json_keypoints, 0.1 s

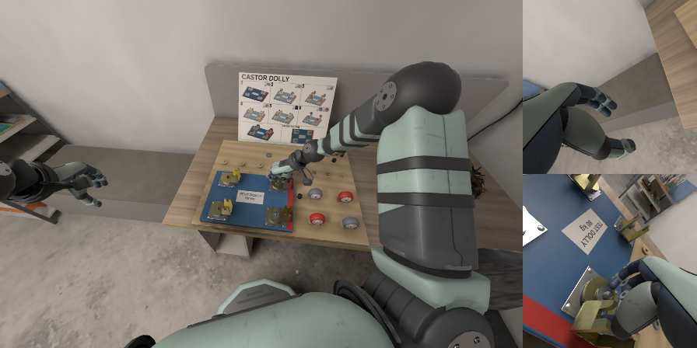R 490 -167 42, -3 0 -100, 46 89 -1, 12, tips 14 22 91, 15 55 91, 5 38 53, -8 36 46. L 417 302 251, 0 0 -100, -98 -18 0, 45, tips 12 -10 105, 19 -68 105, 5 -68 106, -8 -34 55. Base. Camera 126 -16 594, 60 -14 -79, -22 -97 0
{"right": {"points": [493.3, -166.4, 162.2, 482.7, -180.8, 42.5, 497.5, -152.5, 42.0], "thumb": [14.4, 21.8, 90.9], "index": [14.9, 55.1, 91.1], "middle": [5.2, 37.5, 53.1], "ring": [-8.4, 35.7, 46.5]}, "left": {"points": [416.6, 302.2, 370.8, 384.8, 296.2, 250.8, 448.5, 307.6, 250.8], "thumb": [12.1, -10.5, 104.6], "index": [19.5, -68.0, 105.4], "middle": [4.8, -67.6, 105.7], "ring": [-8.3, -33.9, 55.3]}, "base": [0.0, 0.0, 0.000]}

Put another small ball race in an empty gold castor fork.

{"right": {"points": [493.5, -166.0, 161.8, 483.6, -179.0, 42.1, 497.0, -153.4, 41.7], "thumb": [14.4, 22.8, 90.9], "index": [14.9, 54.1, 91.1], "middle": [5.2, 37.0, 53.8], "ring": [-8.3, 35.3, 46.8]}, "left": {"points": [416.7, 302.3, 370.8, 384.7, 296.2, 250.8, 448.7, 307.7, 250.8], "thumb": [12.2, -9.8, 104.5], "index": [19.5, -67.9, 105.4], "middle": [4.7, -68.4, 105.7], "ring": [-8.3, -34.1, 54.9]}}
